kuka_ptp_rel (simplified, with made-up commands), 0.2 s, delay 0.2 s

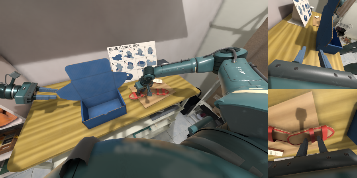R joints 89 57 -112 108 66 -58 58, 486 -268 51, 32 1 -95, -4 100 0, 31. L joints 83 42 -100 49 -23 77 -98, 583 223 157, -1 -86 -50, -100 -1 2, 44. Torso joints 393. Base. Head -25 45. Camera 103 -34 523, 64 -30 -71, -42 -91 0

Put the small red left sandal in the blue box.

R: PTP_REL {A1 -0.08, A2 -0.20, A3 0.01, A4 -0.29, A5 0.13, A6 0.06, A7 -0.16}
R: GRIP(7.0)
L: PTP_REL {A1 -0.01, A2 -0.03, A3 0.00, A4 -0.06, A5 0.01, A6 0.03, A7 -0.01}
